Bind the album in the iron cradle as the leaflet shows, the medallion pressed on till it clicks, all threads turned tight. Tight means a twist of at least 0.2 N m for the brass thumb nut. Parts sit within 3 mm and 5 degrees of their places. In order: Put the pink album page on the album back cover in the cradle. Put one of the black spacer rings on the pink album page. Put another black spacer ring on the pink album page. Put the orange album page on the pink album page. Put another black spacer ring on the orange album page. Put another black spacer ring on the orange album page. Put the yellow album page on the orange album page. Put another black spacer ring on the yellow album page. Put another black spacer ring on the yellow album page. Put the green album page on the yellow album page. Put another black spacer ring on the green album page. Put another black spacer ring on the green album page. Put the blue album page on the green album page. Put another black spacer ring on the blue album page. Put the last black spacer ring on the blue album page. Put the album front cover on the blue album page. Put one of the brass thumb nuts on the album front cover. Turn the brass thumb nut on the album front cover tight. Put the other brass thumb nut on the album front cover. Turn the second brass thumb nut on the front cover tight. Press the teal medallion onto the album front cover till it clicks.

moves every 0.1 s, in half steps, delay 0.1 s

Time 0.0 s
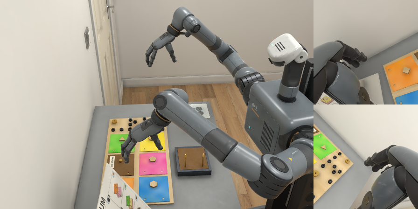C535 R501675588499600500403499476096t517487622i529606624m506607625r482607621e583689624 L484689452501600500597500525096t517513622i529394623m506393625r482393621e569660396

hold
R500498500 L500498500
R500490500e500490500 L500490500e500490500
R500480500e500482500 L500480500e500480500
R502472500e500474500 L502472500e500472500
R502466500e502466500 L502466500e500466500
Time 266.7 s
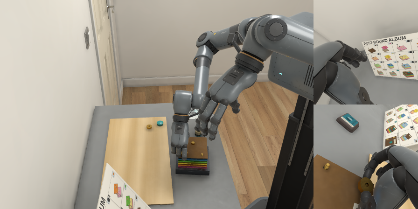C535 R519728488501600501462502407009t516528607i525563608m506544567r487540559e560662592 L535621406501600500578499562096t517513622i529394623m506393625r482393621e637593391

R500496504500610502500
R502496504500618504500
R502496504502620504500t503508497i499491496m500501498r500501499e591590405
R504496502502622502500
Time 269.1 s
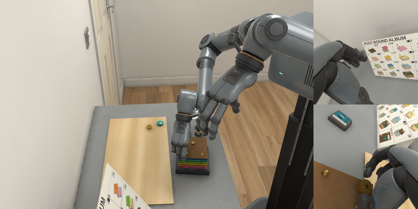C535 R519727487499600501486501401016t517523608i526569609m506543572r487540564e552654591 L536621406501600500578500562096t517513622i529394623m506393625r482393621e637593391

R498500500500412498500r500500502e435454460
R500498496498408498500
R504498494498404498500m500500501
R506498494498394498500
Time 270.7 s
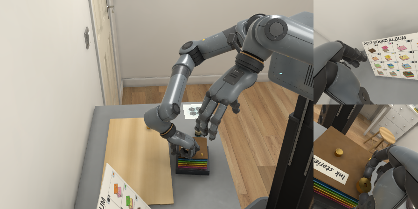C535 R520728486500600501599500483012t517526608i526566609m506544575r487540566e533654561 L536621406501600500578499562096t517513622i529394623m506393625r482393621e637593391

R500502502500508500500t500498500i500495500
R500500500500540500500i500499500
R498500500500574500500t501506498i500493497m500500499r500501499
R494500504500592500500t502516494i499487492m500500497r500500497e524482575
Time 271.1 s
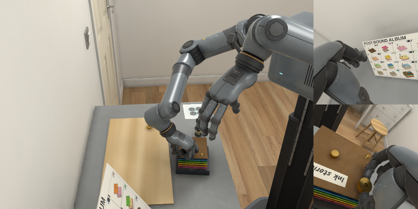C535 R520728486500600501589500455012t517525608i525563609m506544575r487540566e535654568 L536621406501600500578499562096t517513622i529394623m506393625r482393621e637593391

R494500506500596500500t503522490i499482488
R496498506500596500500t504520491m500500497r500500497
R498500506500596500500t505520492i498481490m500500497r500500497
R500500506500596500500m500500497r500500497e544494563
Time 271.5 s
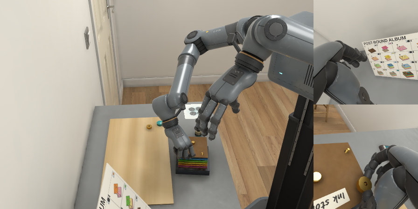C535 R518728487500600501538501407005t514531606i525560606m506544571r487540562e542649583 L535621406501600500578499562096t517513622i529394623m506393625r482393621e637593391

R502500506500592500500m500500497r500500497e560526554
R504498508500592502500m500500497r500500497
R506498508500592502500e593580527
R506498506498594502500t508517491m500500497r500501498e610602505
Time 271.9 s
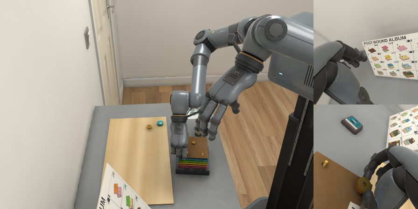C535 R518728488501600501471501404003t513532607i525559608m506544567r487540559e556659592 L535621406501600500578499562096t517513622i529394623m506393625r482393621e637593391

R504500506500596502500
R504500504500576502500
R504500502500548502500t509517491m500501498r500501499
R504502500502534502500
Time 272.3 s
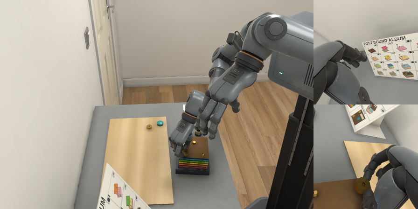C535 R519727489500600499425500434002t513532606i525559607m506544565r487541558e575676588 L536621406501600500578499562096t517513622i529394623m506393625r482393621e637593391

R504502500502530500500
R506502500502530500500t509518491i499482490r500501499
R512506498502530500500t504512496i499487494
R512504496502530500500t504512495i499486493
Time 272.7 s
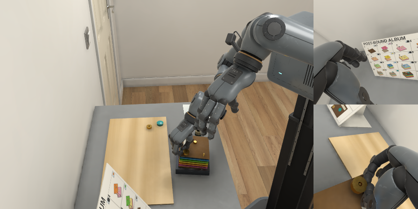C535 R518727490500600500412499453000t516541603i524551604m506545564r486543557e580681583 L535621407501600500578499562096t517513622i529394623m506393625r482393621e637593391

R514504496502530498500t504513494i499485492
R512506496502530498500t505514493i499484491
R512508498502528500500
R514508498502528500500t506512494i499485491
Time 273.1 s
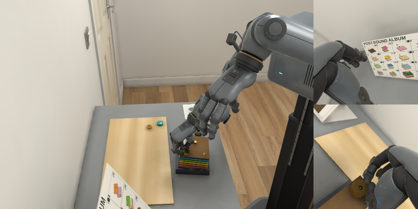C535 R518727490500600499404499473000t514545603i524548605m506545564r486543556e584686577 L535621406501600500578499562096t517513622i529394623m506393625r482393621e637593391

R514506498502530498500t507512494
R514506496502530498500i499484490e511516470
R514508496502530500500t507512493
R514508496502528500500
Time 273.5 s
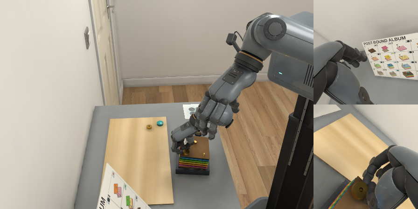C535 R518727490499600499400499496000t513547603i524547605m506545564r486543556e587689571 L535621406501600500578499562096t517513622i529394623m506393625r482393621e637593391

R516508496504528498500t508513493i499484489
R516508496504528498500t508512494i499484489
R516508494502528498500
R516510494502530500500t507511494i499484488
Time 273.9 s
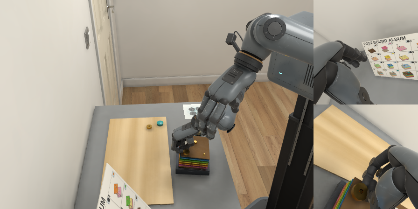C535 R519726491500600499401500515000t514551601i524546605m506545564r486543556e589691566 L535621406501600500578499562096t517513622i529394623m506393625r482393621e637593391

R516510492502530500500t507511495i499484488
R514510492502528498500
R514508492502526498500t507510495
R514508494504518498500t507510494
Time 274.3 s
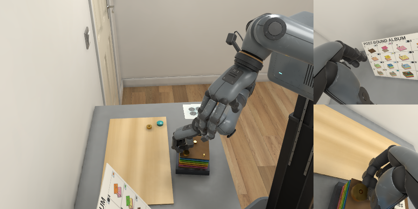C535 R519727490500600499408500538000t514554602i524544606m506545564r486543556e591693556 L535621406501600500578499562096t517513622i529394623m506393625r482393621e637593391

R514508494i499485487
Re498500500
hold
hold
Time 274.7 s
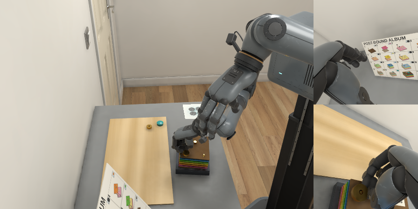C535 R519727490500600500409500542000t514555601i524544605m506545564r486543556e591693555 L535621406501600500578499562096t517513622i529394623m506393625r482393621e637593391

R510508496
R506508498
R504506502500500500500
R502504502
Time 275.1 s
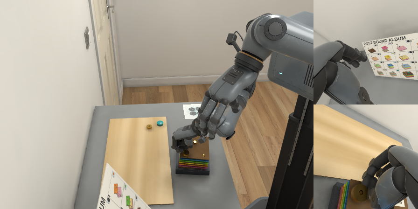C535 R519727491500600500409500542000t514555601i524543605m506545564r486543556e591693556 L535621406501600500578499562096t517513622i529394623m506393625r482393621e637593391

R500502502
R498502502i499487489
R498500504
R496498504
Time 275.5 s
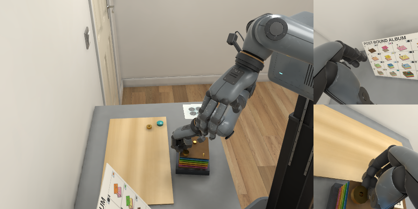C535 R518727492500600500409500542000t514555601i524542604m506545564r486543556e591693557 L536621406501600500578500562096t517513622i529394623m506393625r482393621e637593391

R494498504
R494498504
R494496506
R494496506
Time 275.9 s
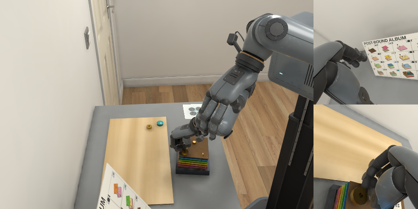C535 R517727493500600500409500542000t514555601i523541605m506545564r486543556e590693557 L536621406501600500578499562096t517513622i529394623m506393625r482393621e637593391

R496492504t503488506i501509504m500499502r500499502
R500490500m500499506r500498505
R500488500m500499508r500498507
R500488500m500500507r500499507
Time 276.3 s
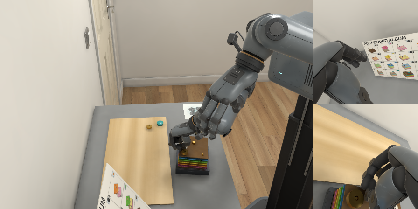C535 R516725494500600500409500542000t514551603i524545606m506544569r487541561e590693557 L536621406501600500578500562096t517513622i529394623m506393625r482393621e637593391

Rm500500505
Rr500500503
Rm500500503
hold
Rt502491504i500506503r500500501
Rt502490504i501507503
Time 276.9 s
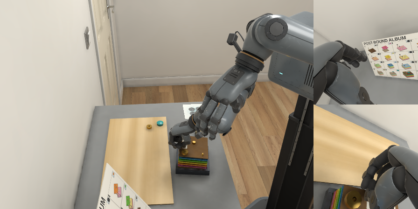C535 R516724494500600500409500542000t514550602i524545606m506543573r487541567e590693557 L536621406501600500578499562096t517513622i529394623m506393625r482393621e637593391

Rt501490504
Rt501490504i501508503
hold
Rt500490504
Rt500489504i501508504
Ri501509504
Rt499489504
Rt499490503
Rt500498500i500501500m500500499r500500499
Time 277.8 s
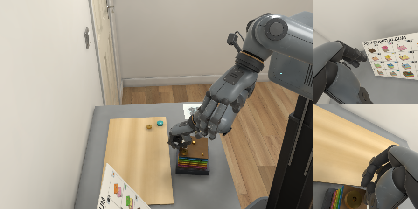C535 R516724494500600500409500542000t513541605i524553610m506543575r487541567e590693557 L536621406501600500578499562096t517513622i529394623m506393625r482393621e637593391

R500488506500494500500t501498501i500502500m500500499
R500472514500488500500t501489503i501512501r500499500
R501474526500480500500t502480502i502521500m500500501r500500501
R501488536500470500500t502479501i502521500r500500501
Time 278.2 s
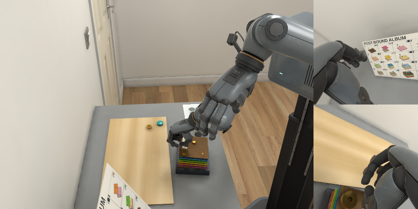C535 R516721496500600500407500536001t514534607i525560611m506543574r487540566e590692561 L536621406501600500578499562096t517513622i529394623m506393625r482393621e637593391

R501498536500464500500i501513499
R501500534500464500500
R501500530500464500500i500501499
R501500528500464500500t501499500e506468566
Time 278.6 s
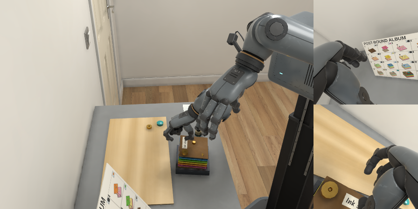C535 R516720504500600500401500510027t516517608i527577610m506543575r487540567e593687576 L536621406501600500578500562096t517513622i529394623m506393625r482393621e637593391

R503500528500466500500t501500500i500499500e504466566
R503500528498466500500i500499500
R501500528498464500500t501501500
R501500530500464500500
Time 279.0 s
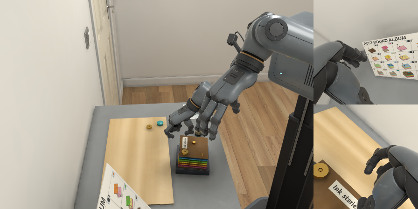C535 R517720510500600500401500483026t517517608i527576609m506543575r487540567e593679589 L536621406501600500578499562096t517513622i529394623m506393625r482393621e637593391

R501500530500466500500
R501502530500466500500
R501512528500464500500
R501526526498466500500
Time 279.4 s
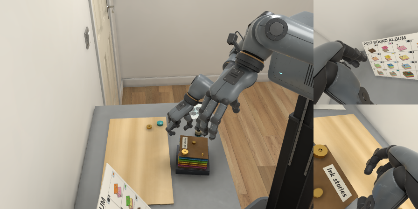C535 R517720516500600500410500457026t517517608i527576609m506543575r487540567e593669600 L536621406501600500578499562096t517513622i529394623m506393625r482393621e637593391

R501544518498476500500
R500556508
R500550500
R500536498
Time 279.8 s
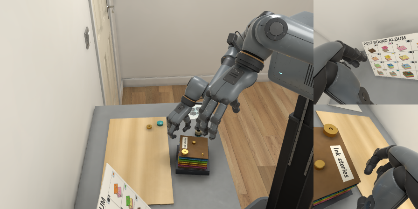C535 R517730519500600500417500445026t517517608i527576609m506543575r487540567e593668601 L536621406501600500578500562096t517513622i529394623m506393625r482393621e637593391

R502520498
hold
hold
R508500500
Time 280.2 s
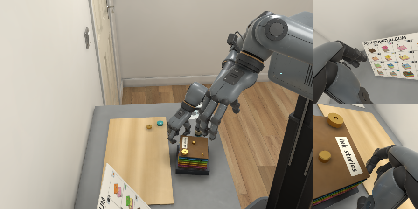C535 R517734519500600500417500445026t517517608i527576609m506543575r487540567e594669600 L536621406501600500578499562096t517513622i529394623m506393625r482393621e637593391

R514502500
R512502500
R508500500
R508500500
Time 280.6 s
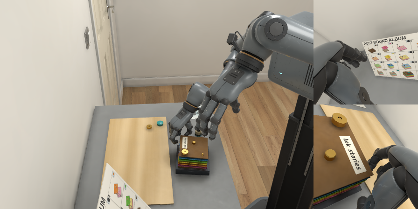C535 R519734519500600500417500445026t517517608i527576609m506543575r487540567e596669600 L536621406501600500578499562096t517513622i529394623m506393625r482393621e637593391

R508500500
R506500500
R506500500
hold
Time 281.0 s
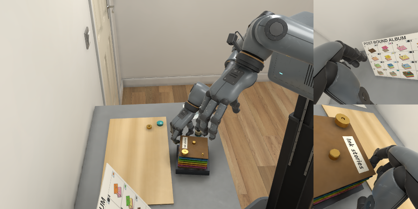C535 R520734519500600500417500445026t517517608i527576609m506543575r487540567e597669601 L536621406501600500578499562096t517513622i529394623m506393625r482393621e637593391

hold
R498500498i500498499
R492500500
R490500500
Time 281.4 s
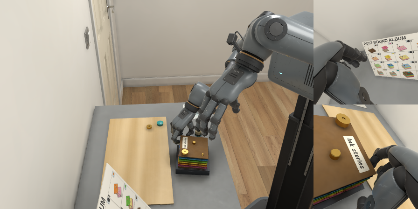C535 R520734519500600500417500445025t517518608i527575609m506543575r487540567e597669600 L536621406501600500578499562096t517513622i529394623m506393625r482393621e637593391

R490500500e486496502
R490500502
R490500502i500500501
hold
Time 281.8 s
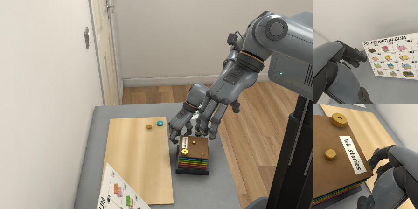C535 R518735519500600500417500445025t517518608i527575608m506543575r487540567e595669601 L536621406501600500578500562096t517513622i529394623m506393625r482393621e637593391

hold
hold
hold
R500492496500498500500t500498500i500503499
R502486494502496500500t500492506i501508506
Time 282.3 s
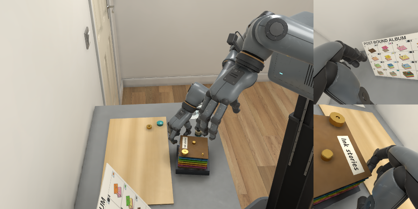C535 R518734519500600500417500445025t517518608i527575609m506543575r487540567e594668601 L536621406501600500578500562096t517513622i529394623m506393625r482393621e637593391

R502482494502496500500t500488513i501513514
R502484494500496500500t500485515i501516515
R502486492500496500500t500485510i501513509
R502490494500494500500i501508503
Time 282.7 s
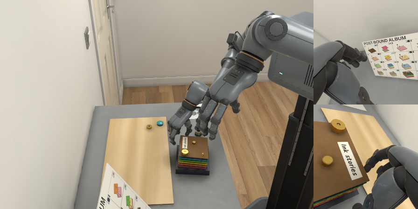C535 R518731517500600500418500442047t517504622i528591624m506543575r487540567e592667602 L536621406501600500578499562096t517513622i529394623m506393625r482393621e637593391

R502494494
R502498494500496500500t500498500i500501500
R502500492500494500500
R502500492
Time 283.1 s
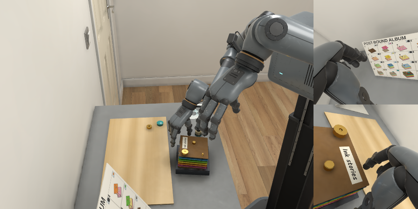C535 R518730516500600501421500439057t517496624i528597625m506543575r487540567e590666602 L536621406501600500578500562096t517513622i529394623m506393625r482393621e637593391

R502500494500496500500
R502500494500496500500
R500500492498496500500
R502500492500494500500
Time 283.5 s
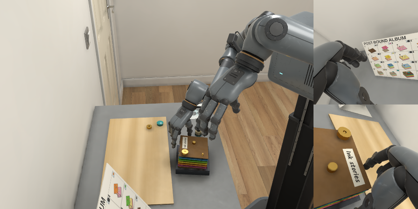C535 R519730514500600500423500437057t517496623i528597625m506543575r487540567e589666602 L536621406501600500578500562096t517513622i529394623m506393625r482393621e637593391

R502500494500494500500
R502500496500496500500
R502500498
hold
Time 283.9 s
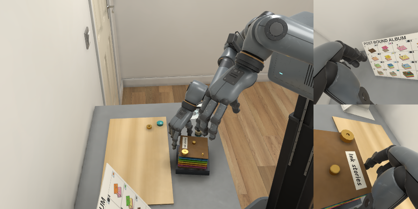C535 R519730513500600500425500434057t517496623i528597625m506543575r487540567e588666602 L536621406501600500578499562096t517513622i529394623m506393625r482393621e637593391

hold
R508502498
R514504498
R514504500
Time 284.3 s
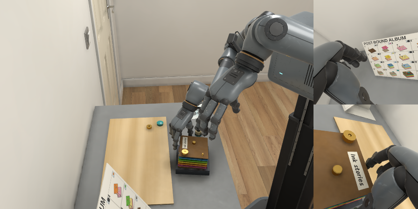C535 R520730513500600500425500434057t517496623i528597625m506543575r487540567e589666602 L536621406501600500578499562096t517513622i529394623m506393625r482393621e637593391

R512500500
R508500500
R506500500
R506500500
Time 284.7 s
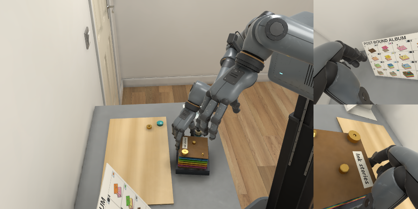C535 R522730513500600500425500434058t517496623i528597625m506543575r487540567e590667602 L536621406501600500578499562096t517513622i529394623m506393625r482393621e637593391

R508500498i500499500
R508500498
R508500500
Ri500498501
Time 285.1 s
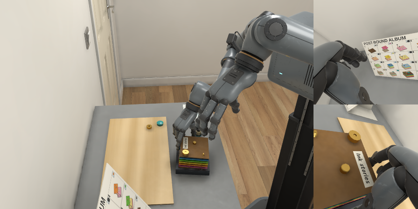C535 R523730513500600500425500434058t517496623i528599624m506543575r487540567e591667602 L535621406501600500578499562096t517513622i529394623m506393625r482393621e637593391

Ri500497501
Ri500496501
Ri500495501
Ri500495501
R500502500i499494501
R498502500
R496504500
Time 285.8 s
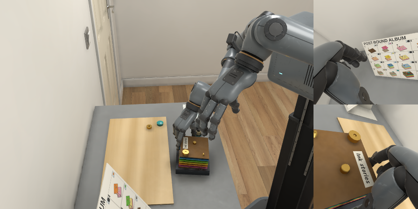C535 R523731512500600500425500434058t517496623i528597625m506543575r487540567e591667602 L535621406501600500578499562096t517513622i529394623m506393625r482393621e637593391

R494504502
R494502502
R492498500
R490496500
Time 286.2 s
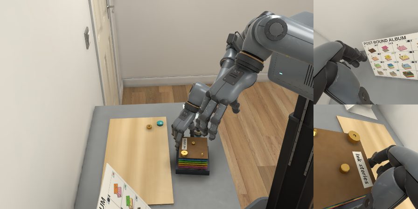C535 R521731513500600500425501434056t517496623i528594625m506543575r487540567e589667602 L536621406501600500578499562096t517513622i529394623m506393625r482393621e637593391

R490494502i500501500
R490488502i500503499
R490484500
R494488500
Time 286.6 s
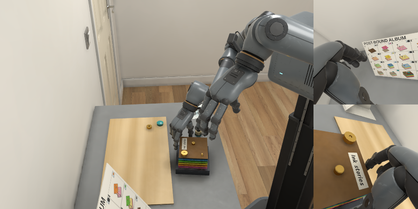C535 R519729513500600500425500434056t517496623i528595625m506543575r487540567e588666602 L536621406501600500578500562096t517513622i529394623m506393625r482393621e637593391

Ri500501500
hold
hold
R500484500t500506500i499493499
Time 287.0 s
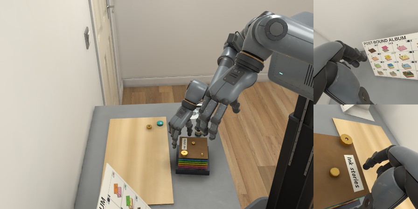C535 R519728513500600500425500434057t517496623i528596625m506543575r487540567e587666602 L536621406501600500578500562096t517513622i529394623m506393625r482393621e637593391

R498468498500498500500t500510497i499488492
R498458490500490500500t500512491i499487490
R499458480500478500500t500512486i499488486
R499474472500458500500t500511486i499489490
